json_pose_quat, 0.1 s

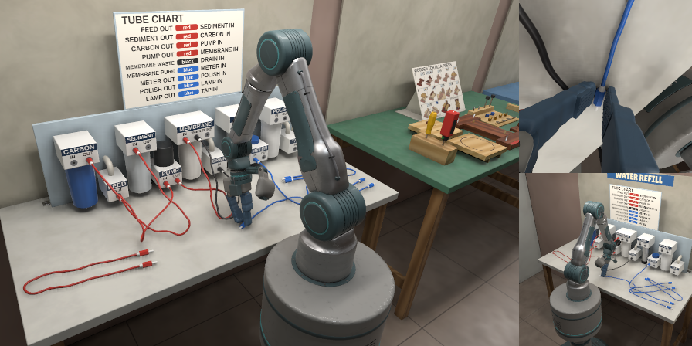R 335 108 21, -34 -5 -94, -77 -56 31, 17. Base. Camera -648 506 796, 80 -35 -49, -37 -93 6
{"arm": {"position": [0.335, 0.108, 0.021], "rotation": [0.103, 0.871, -0.460, -0.140], "gripper": 0.017}, "base": [0.000, 0.000, 0.000]}

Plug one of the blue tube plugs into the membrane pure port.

{"arm": {"position": [0.335, 0.107, 0.013], "rotation": [0.102, 0.871, -0.460, -0.139]}}
